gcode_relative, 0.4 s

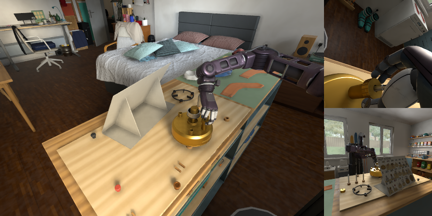R 466 -175 146, 18 11 -98, -50 87 0, 32, tips 13 17 104, 20 62 106, 5 62 105, -8 34 55, -18 33 49. Base. Camera 518 374 573, 20 -79 -58, -97 -24 -1

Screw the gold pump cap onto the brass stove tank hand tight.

G91 G1 X0.3 Y0.3 Z-0.3 A-0.2 B0.0 C0.2 S9.9
M100 (thumb) 0.0 10.5 -1.7
M100 (index) 0.3 -10.2 -1.6
M100 (middle) 0.0 -5.5 0.2
M100 (ring) 0.0 0.0 -1.0
